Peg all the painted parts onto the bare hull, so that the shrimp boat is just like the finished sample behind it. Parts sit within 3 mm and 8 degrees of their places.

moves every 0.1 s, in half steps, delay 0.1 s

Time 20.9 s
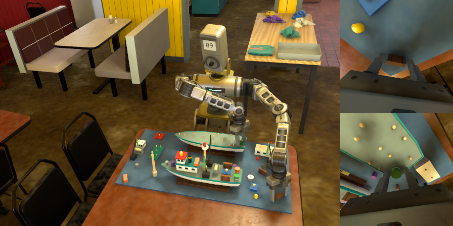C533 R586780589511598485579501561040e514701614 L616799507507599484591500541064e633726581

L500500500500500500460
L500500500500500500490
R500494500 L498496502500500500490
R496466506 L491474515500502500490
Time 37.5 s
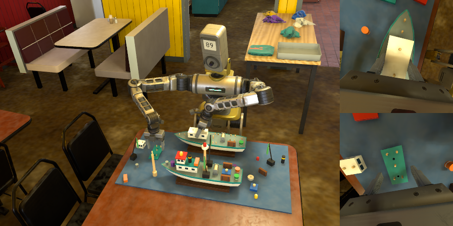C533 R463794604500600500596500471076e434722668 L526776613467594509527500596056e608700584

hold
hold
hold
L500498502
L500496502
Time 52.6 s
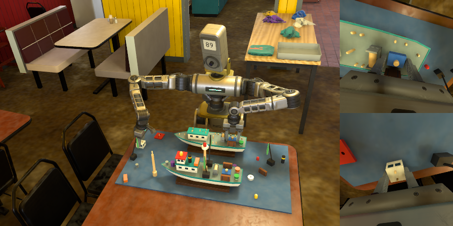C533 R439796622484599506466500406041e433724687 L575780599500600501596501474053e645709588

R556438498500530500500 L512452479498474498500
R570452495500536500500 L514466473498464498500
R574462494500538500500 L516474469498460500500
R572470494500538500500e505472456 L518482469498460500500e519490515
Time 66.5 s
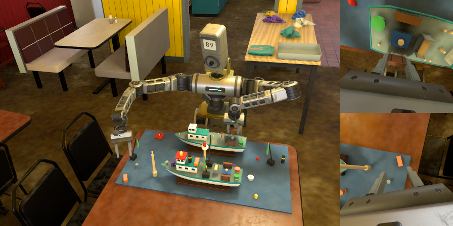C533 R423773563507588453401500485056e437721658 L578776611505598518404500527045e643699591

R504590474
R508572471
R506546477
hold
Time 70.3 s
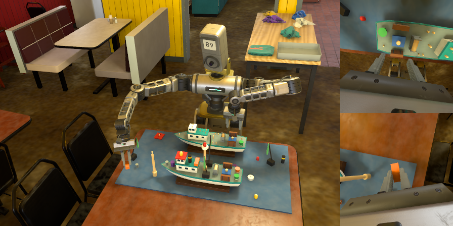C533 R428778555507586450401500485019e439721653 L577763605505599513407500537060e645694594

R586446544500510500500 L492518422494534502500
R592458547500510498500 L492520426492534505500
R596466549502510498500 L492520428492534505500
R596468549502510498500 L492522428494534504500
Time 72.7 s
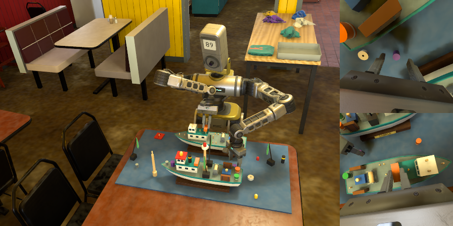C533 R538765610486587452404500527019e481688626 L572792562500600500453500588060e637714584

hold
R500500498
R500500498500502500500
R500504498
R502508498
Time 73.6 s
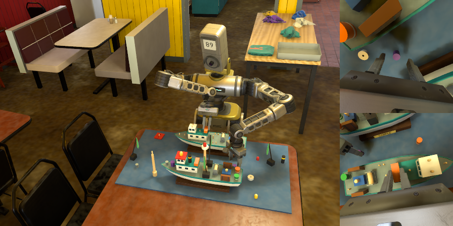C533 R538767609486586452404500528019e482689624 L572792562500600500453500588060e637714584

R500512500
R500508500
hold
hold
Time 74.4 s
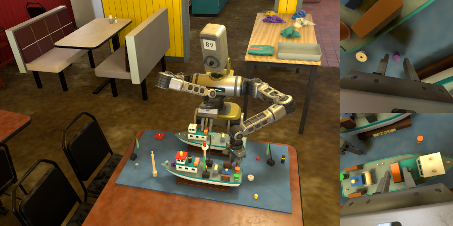C533 R539770609486586452404500528034e482691623 L572795562500600500453500588040e637716583

L500518500
hold
hold
L500500500
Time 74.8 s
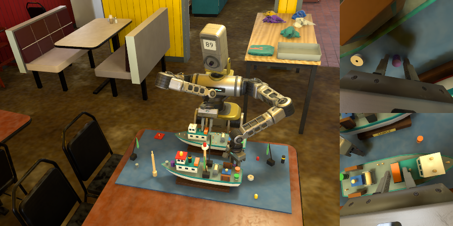C533 R539770609486586452404500527034e482691623 L573800562500600500453500588040e636718583

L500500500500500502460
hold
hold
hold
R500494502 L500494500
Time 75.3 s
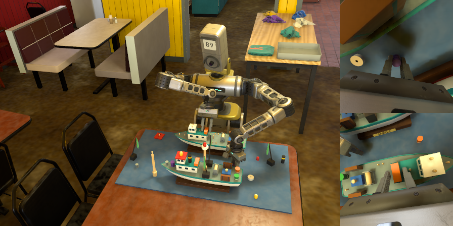C533 R539770609486586452404500527034e482691623 L573800562499600500453499588021e637718583

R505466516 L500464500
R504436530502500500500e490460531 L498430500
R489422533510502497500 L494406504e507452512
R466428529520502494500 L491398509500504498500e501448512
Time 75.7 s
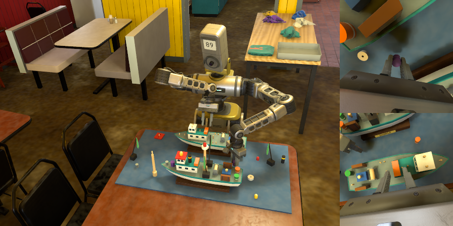C533 R539760613486587453404500528034e482686626 L572790562499600500453499588021e638715584

R432462523527504492500 L477398518500510498500e493450511
R404498524531504492500 L466404529500516498500
R392518524535504489500 L453414540500520500500
R392522526535504489500 L442426549502522500500
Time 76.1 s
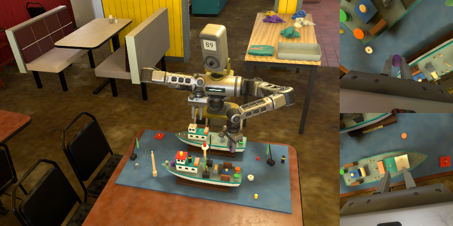C533 R523754619491596472405500530034e460690639 L567768567500600500461500592021e636704586

R396528526535504489500 L432442557502524500500
R400534526537506489500 L427454562500524500500
R404540526537506489500 L423466564500524500500
R406546525535504489500e464552577 L423470566500526500500e426472504
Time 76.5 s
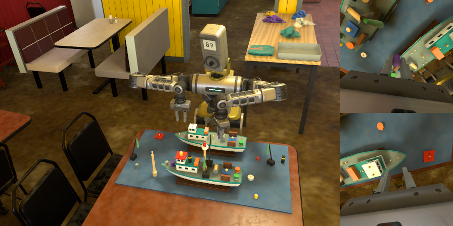C533 R501761625500600499406501534034e440707659 L552756579500600500478500598021e626697586

R408552523535504489500 L421472568502528500500
R410554523535504487500 L421472568500526500500
R410558523533504487500 L421472566500526500500
R412562523531504490500 L421472566500526502500
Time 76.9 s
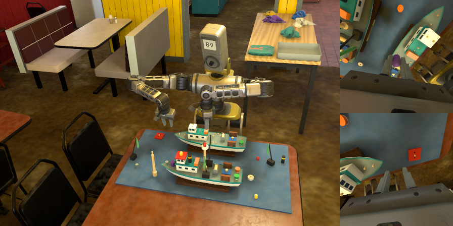C533 R481772630511596526407501537034e434718674 L535750594501600500498500600021e609692588

R420568526529504490500 L419478566500526502500
R434572529525502492500 L419488566500524500500
R460570531518500495500 L423512566502522500500
R486558527 L431538562502520502500
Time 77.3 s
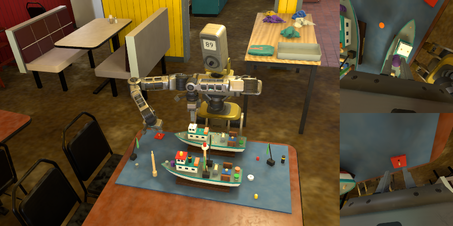C533 R466785636519588543408501539034e433724679 L520746607501600500515500599021e590690593

R501534516 L447568546500516502500e441524519
R502510506500500500500 L464588529500510500500
L481596514500506500500
L492592505
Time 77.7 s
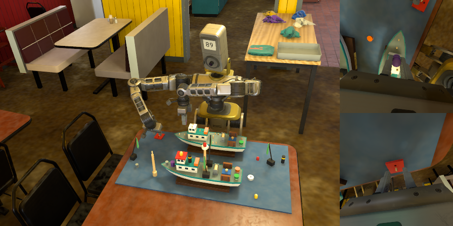C533 R465793640520587546408500539034e433727681 L508759618501600500526499596021e576696597

L500572502
L502548502
L500524500
hold
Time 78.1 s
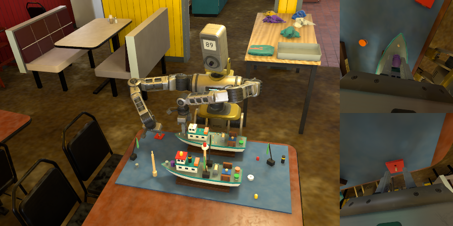C533 R465793640520586546408500539034e433726681 L507776619501600500528500596021e573703596

hold
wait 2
L502500498
L502504498
L500508498
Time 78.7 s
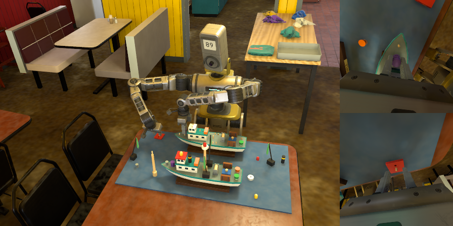C533 R465793640520586546408500539034e433726681 L507776618501600500527500596021e573703596

L500512500
L500512500
L500512500
L500512500
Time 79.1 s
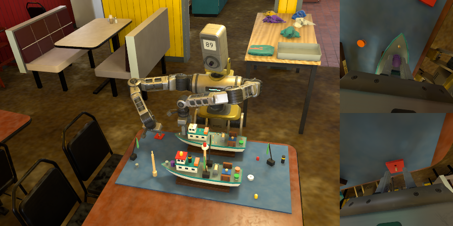C533 R465793640520586546408500539034e433726681 L507778618501600500528499596021e573705595

L500512500
L500508500
hold
hold
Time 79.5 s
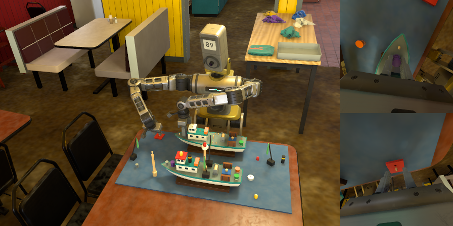C533 R465793640520586546408500539034e433726681 L507780618501600500527500596021e573706595

R505518510500502500536 L500500500500500502515
R512534519
R512536521 L500500500500500500500
R507528515498500500500
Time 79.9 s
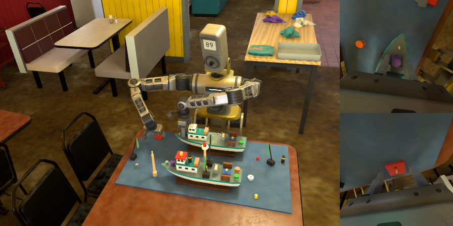C533 R466796642520586546408500540070e433727682 L507780618500600500527500596036e573706595

R503518510
hold
hold
R500500500500500500460
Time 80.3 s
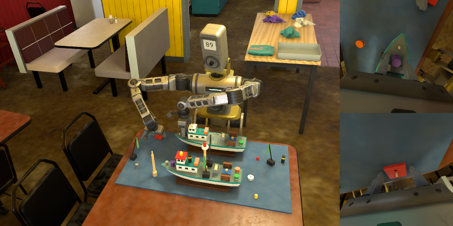C533 R467800644520587545408500540070e433728683 L507780618500600500527500596036e573706595

R500500500500500500460
R500500500500500500460
R500500500500500500490
R500500500500500500490 L500494500
R500500500500500500490 L500464498
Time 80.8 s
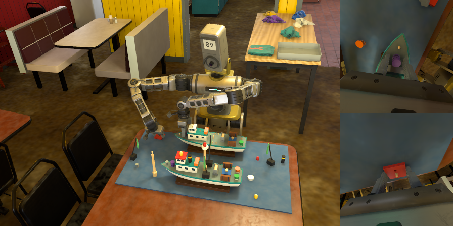C533 R467800644520587545408500540051e433728683 L507780618500600500527500596036e573706595

L502428498
L508404493
R502496500 L515396489500498500500
R508466497e498488500 L534406473500492502500
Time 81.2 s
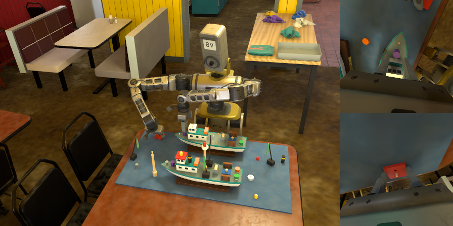C533 R467800644520587545408500540051e433728683 L508767618500600500527500596036e576700596

R515430491500498500500e500482502 L555424458500488504500
R533412481500496500500e503478484 L572458444502486506500
R550412474502496500500e503476462 L581490436502486506500
R561414465502496500500e506472443 L585512433502486506500
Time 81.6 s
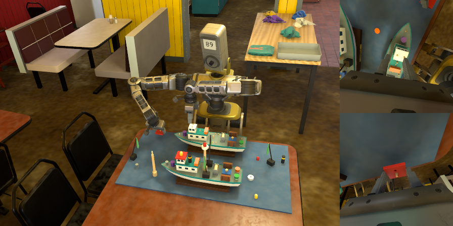C533 R469790643519587545408500539051e433725682 L516751611497600500521500598036e590692592

R567418463502494500500e511470431 L585524433501484508500
R571424462500494500500e516466427 L583530433501482508500
R575430460500494498500e524462422 L583532433500482506500
R579436456500494498500e532458417 L581530434500482506500
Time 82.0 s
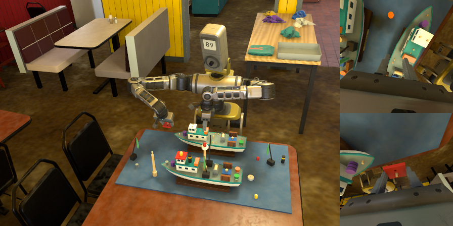C533 R483772635517587547406499535051e435718668 L535754596491600501510500600036e613696586

R583444453500494498500 L581530430501482508500
R586454451500494500500 L577530426499482508500
R590464451500494500500 L574530422499482508500
R588476451 L568530419499482508500
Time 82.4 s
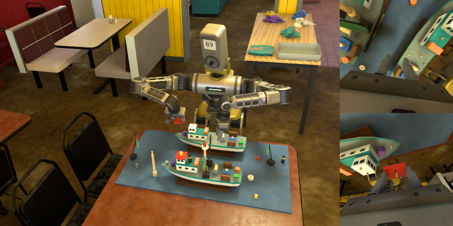C533 R503758624515587547405500530051e443710649 L554762579485599500494500600036e634703586

R579488456500498498500 L566532415499480508500e560528517
R550510472500498498500 L561532413499480508500
R521528488 L559530411497482508500
R504524498 L555528407496482506500
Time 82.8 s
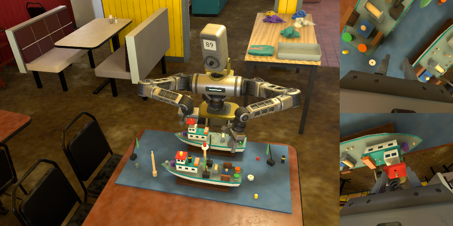C533 R518755615514587548404500528051e455707634 L567768563479598497482499598036e647710589

L553530406496482506500
R498502500 L553530406497482508500
L553530406496484506500
L551530404496484506500
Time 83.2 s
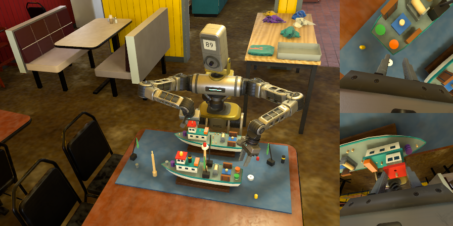C533 R519758615514587548404500528051e455709634 L578774543474596492469500595036e651716590

L549532406496484506500
L545540408496486506500
L536550415496488504500
L513556439496492502500
